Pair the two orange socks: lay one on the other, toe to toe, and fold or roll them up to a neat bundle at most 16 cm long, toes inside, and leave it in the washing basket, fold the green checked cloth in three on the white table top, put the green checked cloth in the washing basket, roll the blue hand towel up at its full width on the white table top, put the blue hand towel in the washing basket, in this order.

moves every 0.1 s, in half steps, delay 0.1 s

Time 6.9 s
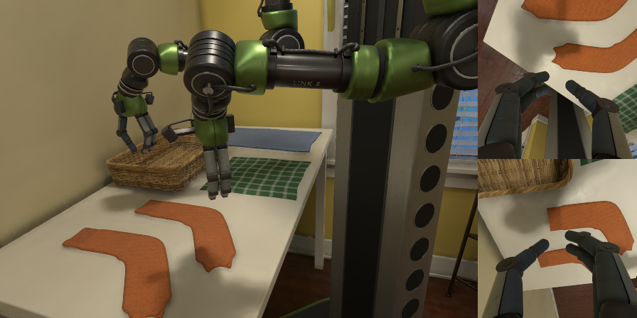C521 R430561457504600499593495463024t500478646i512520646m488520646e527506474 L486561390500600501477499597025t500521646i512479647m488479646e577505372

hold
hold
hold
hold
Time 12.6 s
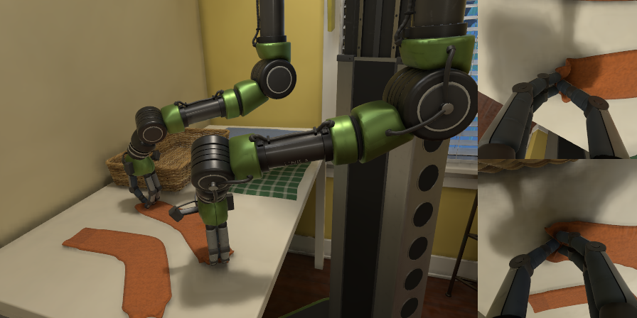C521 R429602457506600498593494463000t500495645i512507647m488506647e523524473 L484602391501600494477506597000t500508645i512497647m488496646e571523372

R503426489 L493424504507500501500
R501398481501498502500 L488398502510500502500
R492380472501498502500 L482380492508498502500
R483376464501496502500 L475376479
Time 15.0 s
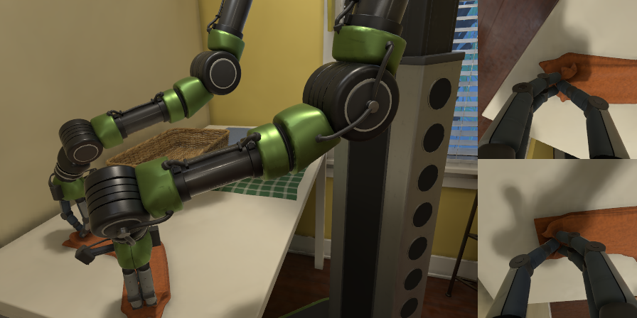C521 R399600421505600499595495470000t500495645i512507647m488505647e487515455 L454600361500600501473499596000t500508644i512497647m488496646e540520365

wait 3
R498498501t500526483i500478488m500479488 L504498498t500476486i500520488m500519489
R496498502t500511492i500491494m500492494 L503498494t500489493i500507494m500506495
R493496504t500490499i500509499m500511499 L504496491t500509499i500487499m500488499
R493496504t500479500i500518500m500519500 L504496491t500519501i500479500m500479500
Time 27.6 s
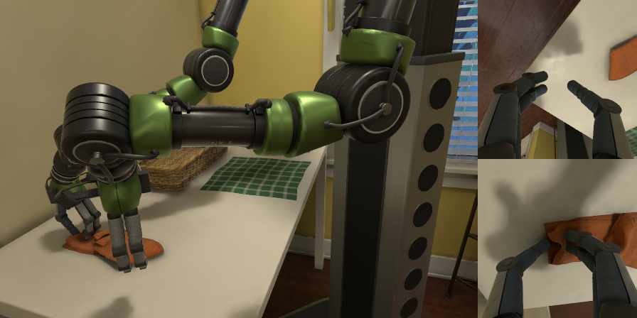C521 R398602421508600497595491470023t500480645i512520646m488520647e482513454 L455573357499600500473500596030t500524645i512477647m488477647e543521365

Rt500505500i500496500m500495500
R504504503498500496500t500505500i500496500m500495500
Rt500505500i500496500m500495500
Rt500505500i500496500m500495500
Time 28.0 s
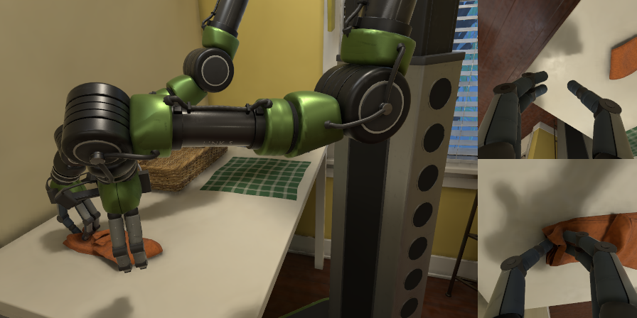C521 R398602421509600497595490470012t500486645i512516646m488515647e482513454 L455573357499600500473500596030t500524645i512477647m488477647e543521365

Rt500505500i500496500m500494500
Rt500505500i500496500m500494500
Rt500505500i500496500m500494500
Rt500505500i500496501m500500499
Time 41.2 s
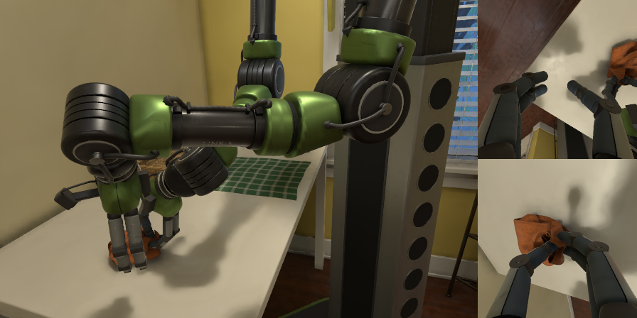C521 R449595401466593517583538459009t500490648i512516650m488516649e515523460 L455573357499600500473500596030t500524645i512477647m488477647e543521365

R510496497t500449495i500544496m500548495
R512498496t500474494i500523494
R512498496
R511492494499500498500t500496498
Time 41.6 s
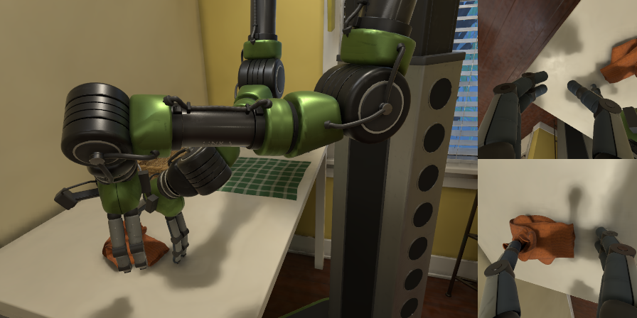C521 R450595401466593517583538458126t500427647i512571648m488572648e515523460 L455573357499600500473500596030t500524645i512477647m488477647e543521365

R511468494492500484500
R509444495484504470500
R502436499478518462500
R494444501478534462500
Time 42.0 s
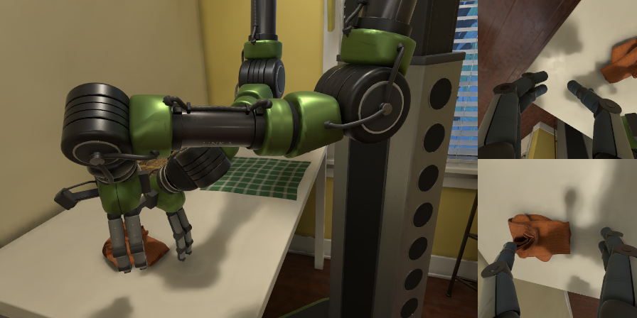C521 R452590399475596513585528456126t500425645i512573647m488573647e515523462 L455573357499600500473500596030t500524645i512477647m488477647e543521365

R482464505479552468500
R473480505481566476500
R468492508482574483500
R467498511483578484500
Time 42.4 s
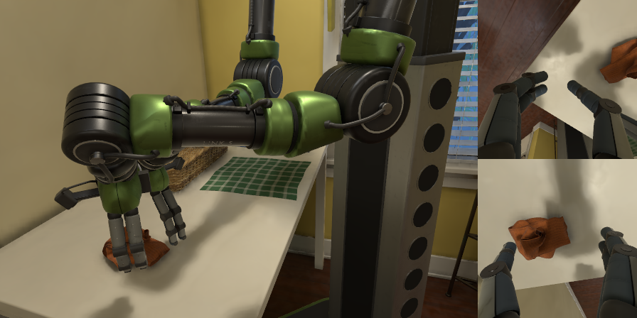C521 R449585400495600505572507431126t500425645i512573647m488574647e510522457 L455573357499600500473500596030t500524645i512477647m488477647e543521365

R465500512482578487500
R465498512480580488500
R466500513479580491500
R468498512478578493500
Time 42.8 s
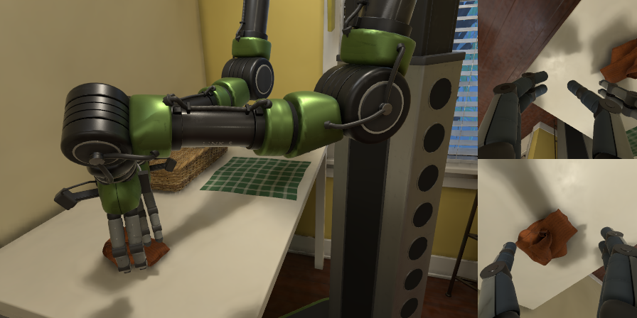C521 R444585401502600494537494407126t500425645i512573647m488574647e504520454 L455573357499600500473500596030t500524645i512477647m488477647e543521365

R468500512478578498500
R467500511478578501500
R470500512477578503500
R470500512478576505500
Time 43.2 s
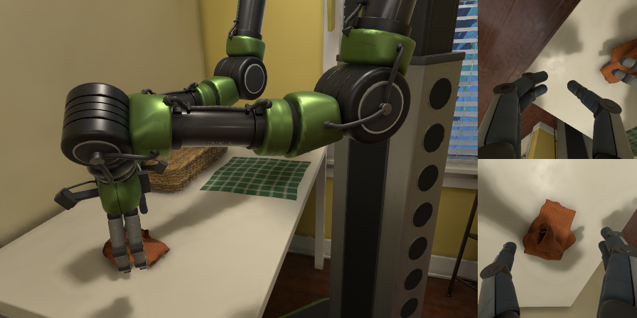C521 R438585402498598482494482402126t500425645i512573647m488574647e501520455 L455573357499600500473500596030t500524645i512477647m488477647e543521365

R476500510482566505500
R481500508486552503500
R489500506492532502500
hold
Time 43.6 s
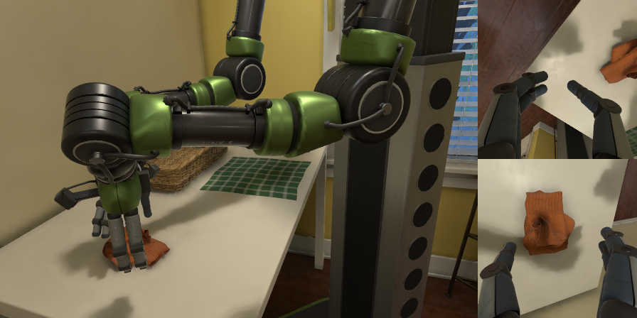C521 R434585404488596474461472412126t500425645i512573647m488574647e501520457 L455573358499600500473500596030t500524645i512477647m488477647e543521365

hold
R502498499
hold
hold
hold
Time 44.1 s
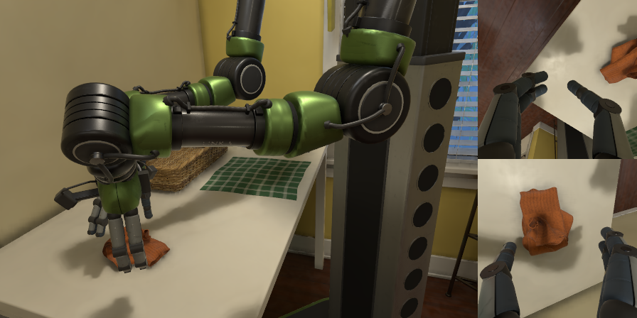C521 R434585404487596474458471414126t500425645i512573647m488574647e501520457 L455573357499600500473500596030t500524645i512477647m488477647e543521365

R487494498 L506504515493514504500
R473490492 L509510529485530510500
R451484485 L516518551475552518500
R440480480 L519522565468568526500
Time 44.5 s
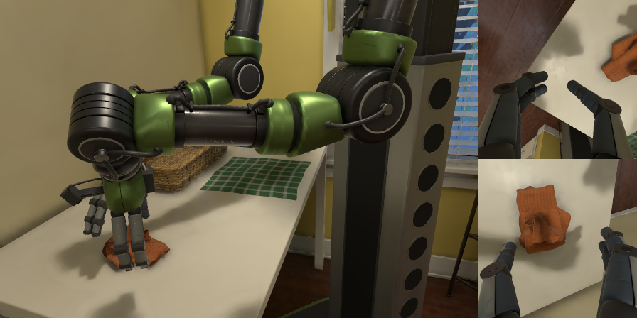C521 R430584403487596474458471414126t500425645i512573647m488574647e498519455 L456575361495600494485505599030t500524645i512477647m488477647e546521367

R429476477 L523522574466580530500
R430478476 L525518577465586532500
R442486476 L531510579467590531500
R460498476 L533506580469592530500
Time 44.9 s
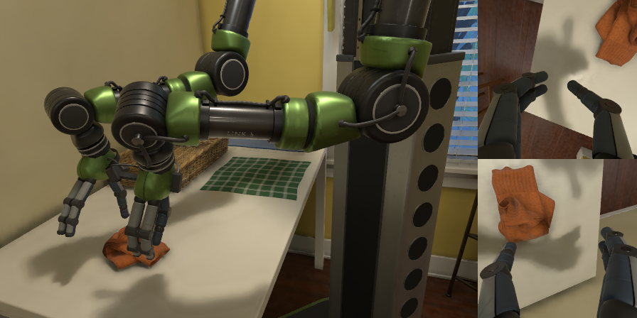C521 R419581399487596474458471414126t500425645i512573647m488574647e488515449 L459578372473595482527525593030t500524645i512477647m488477647e556523371

R485514476 L540502579471592527500
R507528476 L544500578473592526500
R526532477 L550500580474592523500
R539528475 L554500580474594523500
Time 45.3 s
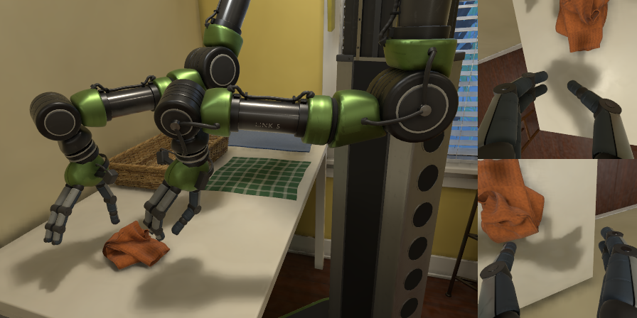C521 R418584395487596474458471414126t500425645i512573647m488574647e486513446 L465578385451586487563545564030t500524645i512477647m488477647e567524372

R546520476 L559498577475594520500
R551516473 L565498574475594520500
R553512472 L571498569475594518500
R552512470 L578500565474596516500
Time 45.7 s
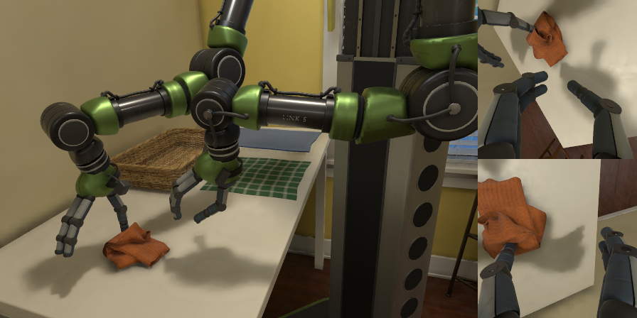C521 R425587390487596474458471414126t500425645i512573647m488574647e490514446 L474578397439579504578559518030t500524645i512477647m488477647e577523369

R551512468 L582500560476596515500
R549512465 L586500556475596513500
R546512464 L591500547474594511500
R546512462 L594498540474594511500
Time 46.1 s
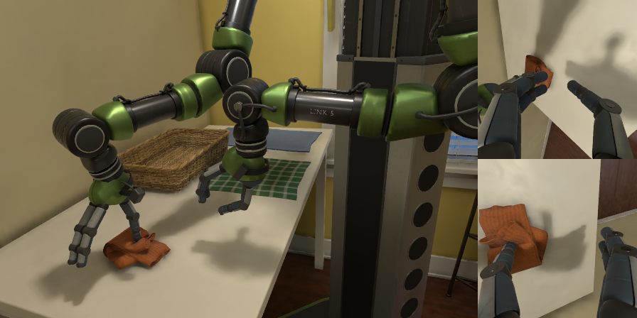C521 R433590385487596474458471414126t500425645i512573647m488574647e493515445 L487578407441577525570564469030t500524645i512477647m488477647e586521363

R546512462 L598498531475596509500
R546510462 L599498524474596507500
R544496468 L601498514472596506500
R538482478 L599498506470594507500
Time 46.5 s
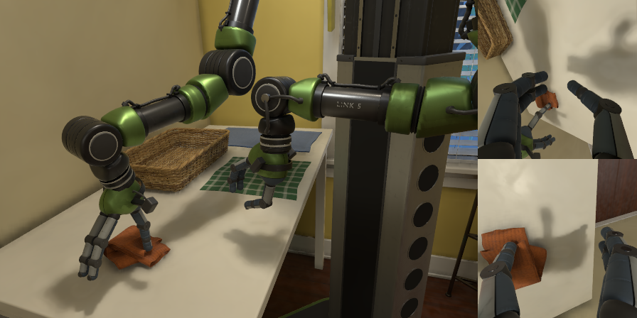C521 R440591379487596474458471414126t500425645i512573647m488574647e495515443 L503578412456579542540559430030t500524645i512477647m488477647e593518354

R526464498 L599498495469594505500
R516456521498500501500 L597498487469594505500
R501462554 L592498476466594504500
R490476580496500502500 L587498467464594505500
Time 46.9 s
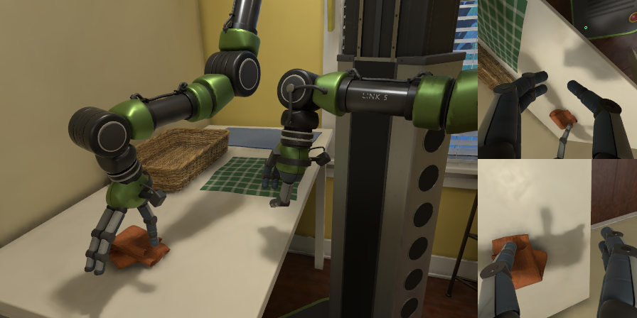C521 R443585380486596474458470414126t500425645i512573647m488574647e498517446 L519577410476586545496546411030t500524645i512477647m488477647e597514344

R483488600496500502500 L581496457462592505500
R480494603495500503500 L575494449461592503500
R483496591 L566490442459592504500
R488496570496500502500 L558484435456590503500
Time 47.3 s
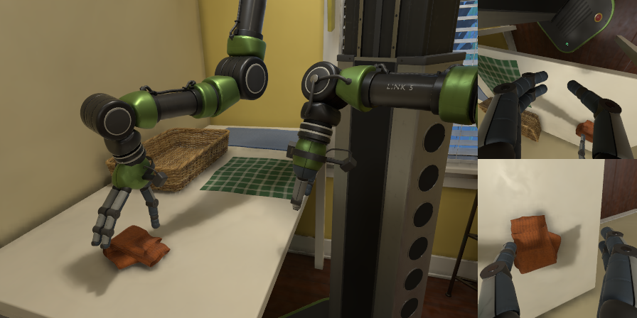C521 R440584396486595471458468415126t500425645i512573647m488574647e503521456 L532577402495594533450526417030t500524645i512477647m488477647e598509333

R494496544 L550480428455590506500
R496498522 L542476426455586506500
L532478433461572507500
L523480449470554507500
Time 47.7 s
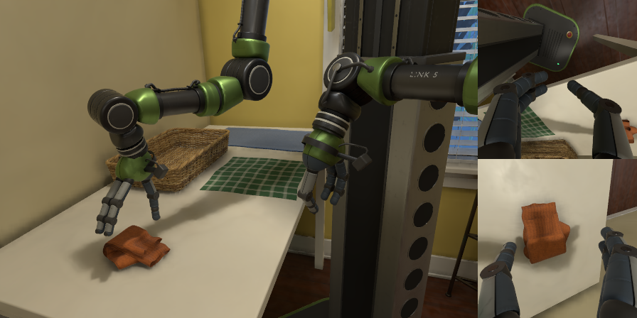C521 R439584401485594471458467415126t500425645i512573647m488574647e505521459 L539574390503599510416508446030t500524645i512477647m488477647e595503321

L514488470482534505500
hold
hold
hold
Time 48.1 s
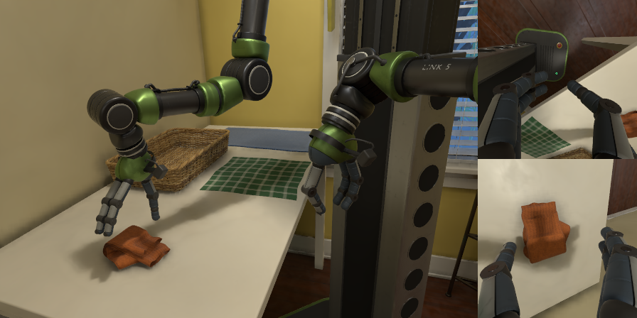C521 R439584401485594471458467415126t500425645i512573647m488574647e505521459 L540572386502600502409502459030t500524645i512477647m488477647e592500316

hold
hold
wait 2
L502500504
hold
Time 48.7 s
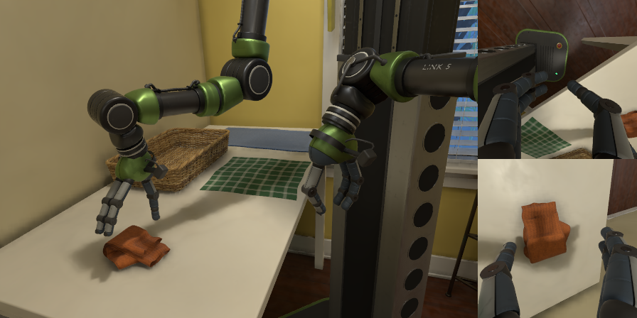C521 R439584401485594471458467415126t500425645i512573647m488574647e505521459 L541572386502600502409502459030t500524645i512477647m488477647e592501316

hold
hold
R497514504507500496500
R496530505514500492500
R490552507525500487500
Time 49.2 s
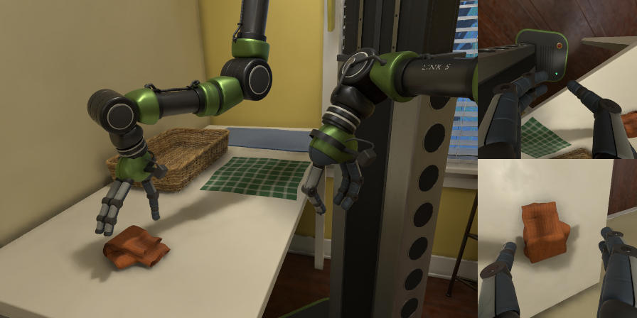C521 R439585401486595472458469415126t500425645i512573647m488574647e503521458 L541572386502600502409502459030t500524645i512477647m488477647e592501316

R489568508530500484500
R489574506534500484500
R495570503534500484500
R498556501529500487500
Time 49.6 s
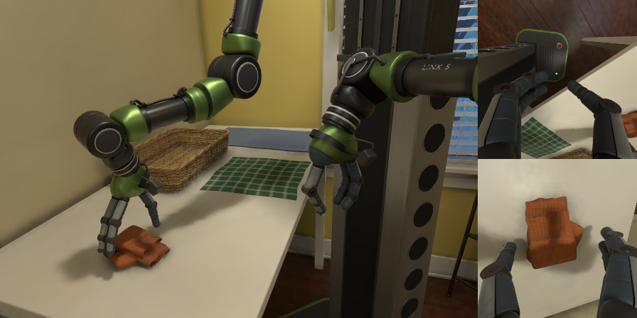C521 R437596402494599488456487411126t500425645i512573647m488574647e493516448 L541572386502600502409502459030t500524645i512477647m488477647e592501316

R501540502521500489500
R502524504
R502510504
hold
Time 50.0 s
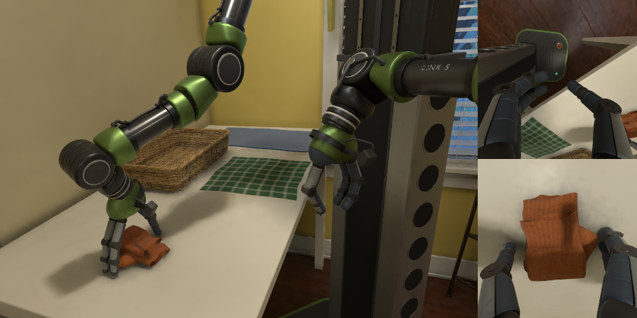C521 R437602402500600500456500410126t500425645i512573647m488574647e487511441 L541572386502600502409502459030t500524645i512477647m488477647e591501316

hold
hold
hold
Rt500509501i500492500m500492500
Rt500513501i500488500m500488500
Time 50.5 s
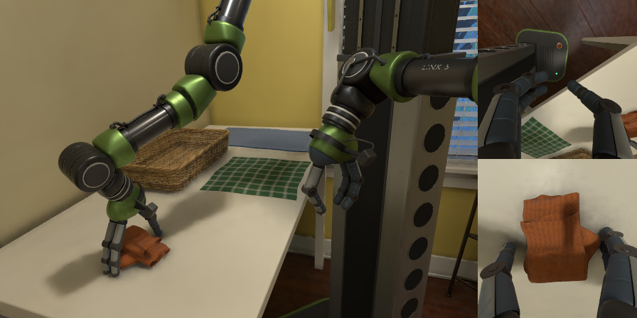C521 R437602402500600500456500410126t500425645i512573647m488573647e487511441 L541572386502600502409502459030t500524645i512477647m488477647e591501316

Rt500512500i500489500
Rt500510499i500490499m500490499
Rt500510499i500489499m500490499
Rt500511500i500489500m500489500
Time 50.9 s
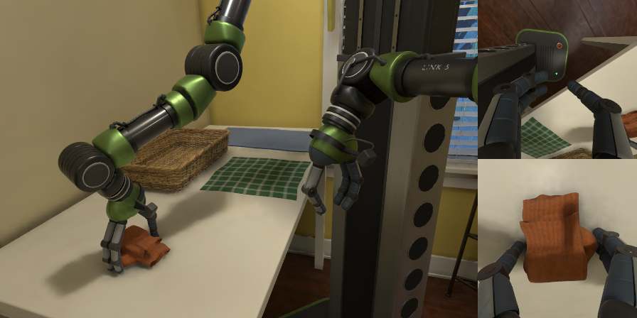C521 R437602402500600500456500410101t500441646i512559647m488559647e487511441 L541572386502600502409502459030t500524645i512477647m488477647e591501316

Rt500512500i500488500m500488500
Rt500512500i500487500m500487500
Rt500512500i500488500m500488500
Rt500512500i500488500m500488500
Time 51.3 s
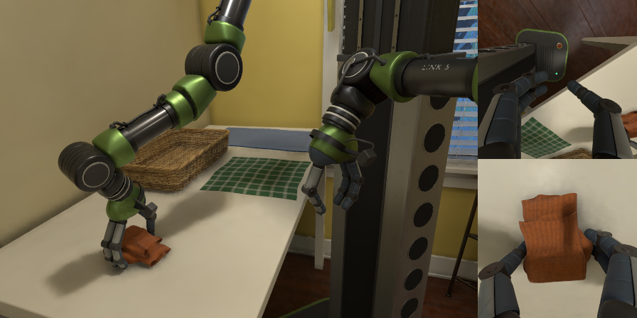C521 R437602402500600500456500410074t500455646i512545646m488546646e487512441 L541572386502600502409502459030t500524645i512477647m488477647e591501316

Rt500512500i500488500m500488500
Rt500512500i500488500m500488500
Rt500512500i500488500m500488500
Rt500512500i500488500m500488500
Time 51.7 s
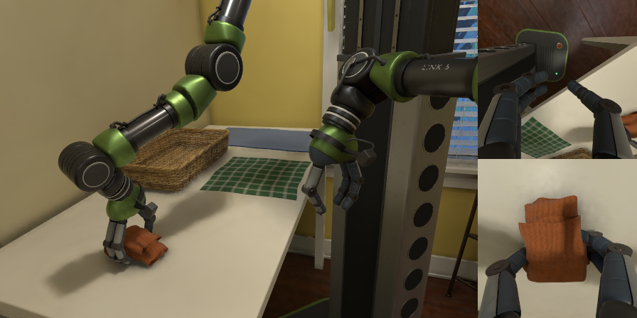C521 R437602402500600500456500410049t500467646i512533647m488534647e487511441 L541572386502600502409502459030t500524645i512477647m488477647e591501316

Rt500512500i500488500m500488500
Rt500506500i500494500m500489500
Rt500506500i500495500m500495500
Rt500503499i500499499m500499499
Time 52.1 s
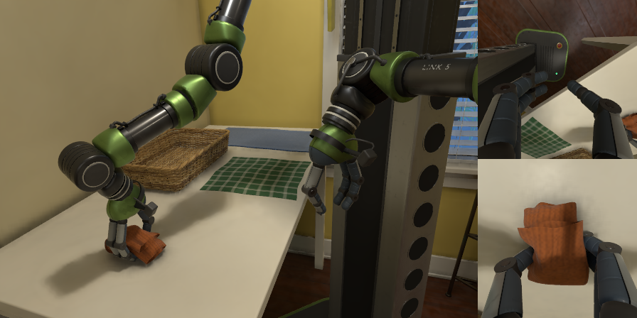C521 R437602403500600500456500410029t500476646i512523647m488522647e487511441 L541572386502600502409502459030t500524645i512477647m488477647e592501316

Rt500506498i500496499m500498499
Rt500510497i500493498m500495498
Rt500511497i500492498m500493498
hold
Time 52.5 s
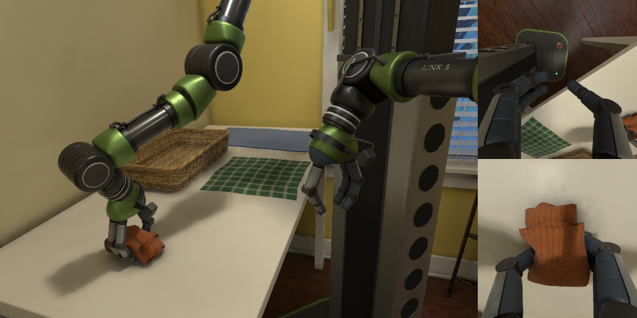C521 R437602402500600500456500410019t500483644i512519646m488519646e487511441 L541572386502600502409502458030t500524645i512477647m488477647e592501316

Ri500495499m500495499
Rt500505498i500495499m500495499
R501488502495500503500
R502468504488500507500
R502440504475500513500
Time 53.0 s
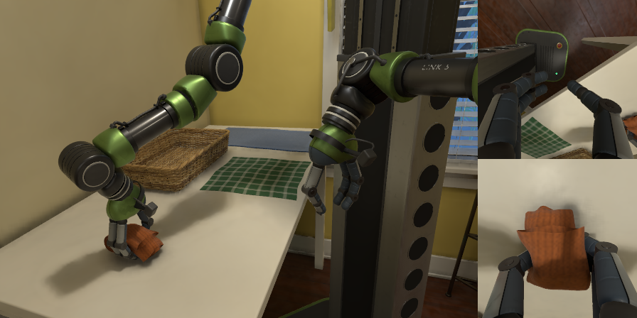C521 R437601402499600498456498410015t500485643i512517645m488517645e489513443 L541572386502600502409502459030t500524645i512477647m488477647e591501316

R504412507463500520500t500504499
R505394509454500524500
R506386515451500524500
R505388522455498522500t500503500m500497500
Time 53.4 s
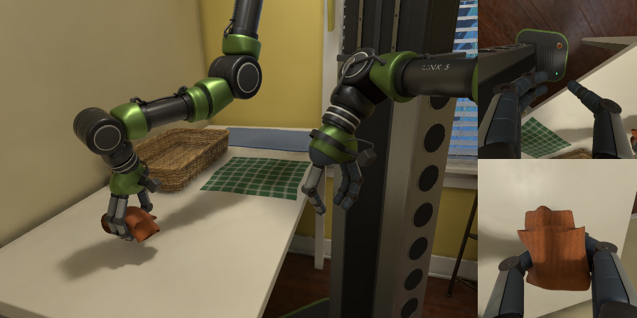C521 R437586403488596476457473414014t500485644i512517645m488516645e502520457 L541572386502600502409502459030t500524645i512477647m488477647e591501316

R504400537460498519500t500502500i500497500m500498500
R503416553470498516500i500498500
R502434572477498512500t500501500m500499500
R503450591486498508500i500499500
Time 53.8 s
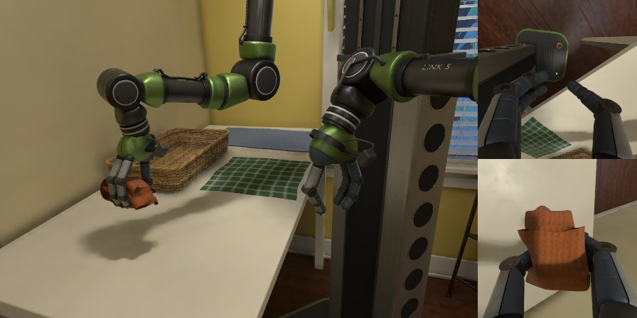C521 R437572409480589459462454420015t500485644i512517646m488517646e512523467 L541572386502600502409502459030t500524645i512477647m488477647e592501316

R502468610t500500501
R503482625498496501500i500499500m500499500
R503492637504496498500
R504498643507496496500
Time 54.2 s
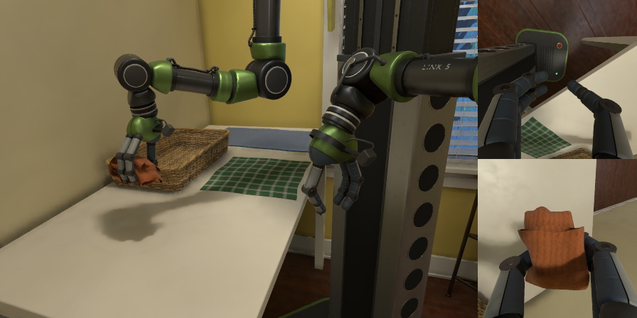C521 R437568428479587455464451421017t500483646i512517646m488517646e521524473 L541572386502600502409502459030t500524645i512477647m488477647e592501316

R504500648512496496500m500499500
R504500648513496495500
R504502648517496493500
R503500646522498490500t500501500
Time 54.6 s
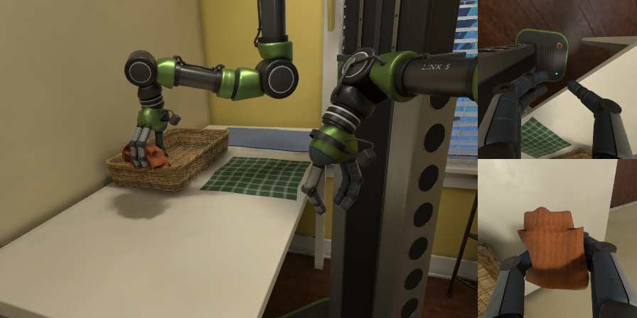C521 R438568451483590460464457417017t500483646i512517647m488517647e525523474 L541572386502600502409502459030t500524645i512477647m488477647e592501316

R502500644526498489500
R502500644530498488500
R499502643534496487500
R499504639535496486500
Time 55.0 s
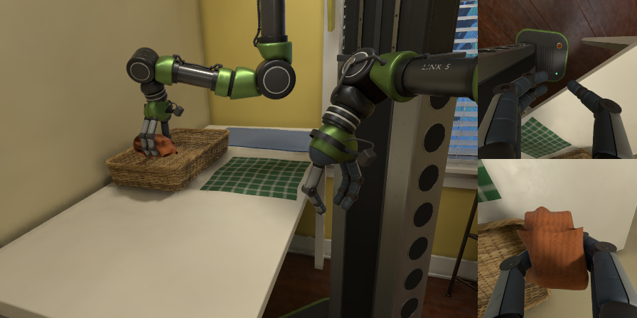C521 R438568474489596473463471412017t500483646i512517646m488517647e523524473 L541572386502600502409502459030t500524645i512477647m488477647e592501316

R501510629537496485500
R500520615535498486500
R500530598533498489500
R499542580527498490500
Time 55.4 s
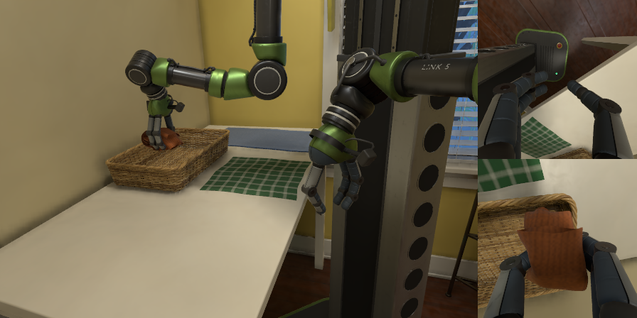C521 R438571494497600491464490407017t500483646i512517646m488517647e519524473 L541572386502600502409502459030t500524645i512477647m488477647e592501316

R501554561520498494500
R500566543
R501576527508498498500
R500584513
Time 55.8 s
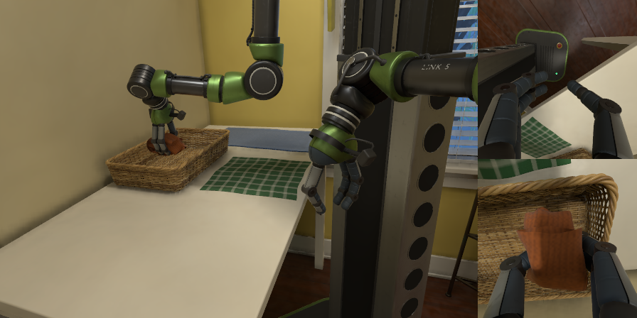C521 R438581502500600499464499407017t500483646i512517646m488517647e517524473 L541572386502600502409502459030t500524645i512477647m488477647e592501316

R501588506
R501584502
R503570501
R502550499
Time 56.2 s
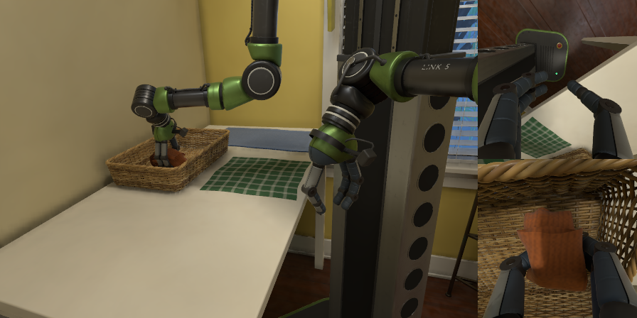C521 R438593503501600500465501406017t500483646i512517646m488517647e516523473 L541572386502600502409502459030t500524645i512477647m488477647e592501316

hold
hold
R501502502
hold
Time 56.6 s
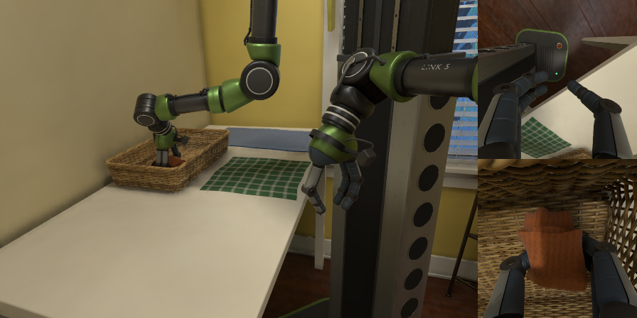C521 R438598503500600500465501406017t500483646i512517646m488517647e515523474 L541572386502600502409502459030t500524645i512477647m488477647e592501316

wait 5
R502498504t500495500i500505501m500505501
Rt500482501i500518501m500518501
Rt500473500i500527500m500527500
R504498503t500476499i500524499m500523499
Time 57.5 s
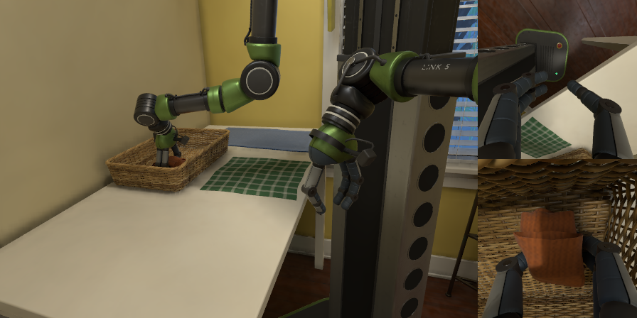C521 R438598503500600500465501406047t500468647i512531648m488531648e515523474 L541572386502600502409502459030t500524645i512477647m488477647e592501316

R505498504
hold
R503498505i500502500
Rm500501500
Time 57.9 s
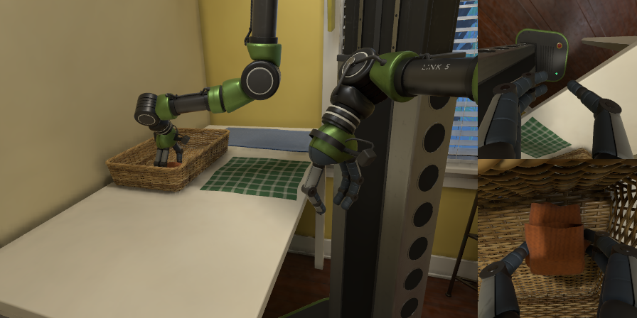C521 R438597504500600500465501406075t500453646i512546646m488545647e515523474 L541572386502600502409502459030t500524645i512477647m488477647e592501316

R503498505
hold
R502494504
R502472504
